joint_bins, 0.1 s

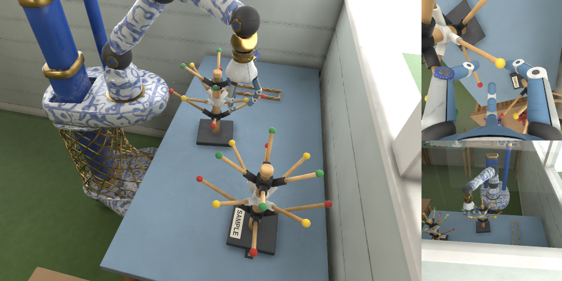R joints 3 35 -41 70 23 82 17, 525 -245 259, 1 0 -100, 50 -86 0, 52, tips 0 -34 147, 29 18 147, -29 17 147. Torso joints 457. Base. Camera 487 -980 819, -5 70 -71, 100 8 1

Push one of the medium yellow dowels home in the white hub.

128 128 128 128 128 128 128 93 128 128 128 128 127 127 128 128 128 128 128 128 128
